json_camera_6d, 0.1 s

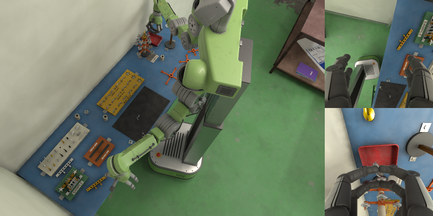R -66 -558 1895, -19 62 76, 87 47 -17, 0, tips 18 -7 130, 18 7 131, -18 6 129, -18 -5 130. L -201 345 1265, -9 47 88, -92 -37 11, 126, tips 18 74 147, 18 -74 147, -18 -74 147, -18 74 147. Base. Camera 1505, 9 -46 -88
{"right": {"position": [-0.066, -0.558, 1.895], "rotation": [0.463, -0.628, 0.625, 0.866, 0.472, -0.166], "gripper": 0.000, "thumb": [0.018, -0.007, 0.130], "index": [0.018, 0.007, 0.131], "middle": [-0.018, 0.006, 0.129], "ring": [-0.018, -0.005, 0.130]}, "left": {"position": [-0.201, 0.345, 1.265], "rotation": [-0.378, 0.803, -0.461, -0.922, -0.373, 0.106], "gripper": 0.126, "thumb": [0.018, 0.074, 0.147], "index": [0.018, -0.074, 0.147], "middle": [-0.018, -0.074, 0.147], "ring": [-0.018, 0.074, 0.147]}, "base": [0.000, 0.000, 0.000]}

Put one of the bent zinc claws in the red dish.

{"right": {"position": [-0.067, -0.547, 1.919], "rotation": [0.436, -0.654, 0.618, 0.882, 0.446, -0.151], "gripper": 0.000, "thumb": [0.018, 0.000, 0.125], "index": [0.018, -0.006, 0.122], "middle": [-0.018, -0.004, 0.123], "ring": [-0.018, 0.006, 0.123]}, "left": {"position": [-0.201, 0.345, 1.265], "rotation": [-0.378, 0.803, -0.461, -0.922, -0.373, 0.106], "gripper": 0.126, "thumb": [0.018, 0.074, 0.147], "index": [0.018, -0.074, 0.147], "middle": [-0.018, -0.074, 0.147], "ring": [-0.018, 0.074, 0.147]}, "base": [0.000, 0.000, 0.000]}
